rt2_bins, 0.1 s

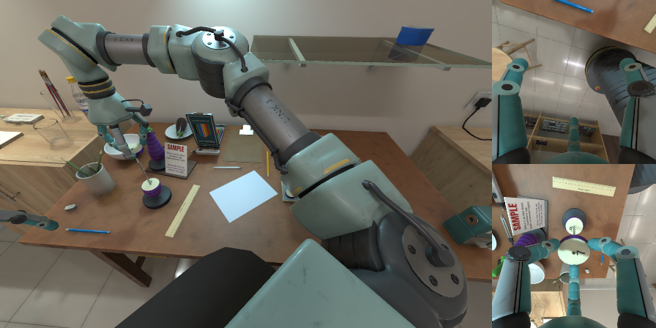R 599 -78 235, 0 -1 -100, -23 97 -1, 49, tips 0 -33 147, 29 16 146, -27 16 146. L 480 201 210, 0 0 -100, 0 -100 0, 142, tips 0 82 147, 71 -41 147, -71 -41 147. Base. Head -41 43. Camera 89 -53 548, 55 -48 -68, -66 -75 0

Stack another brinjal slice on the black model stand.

0 128 128 126 128 128 128 193 128 128 128 128 128 128 128 128 128 128 128 128 128 128 128 0 128 128 128 128 128 128 128 128 128 128 128 128 128 128
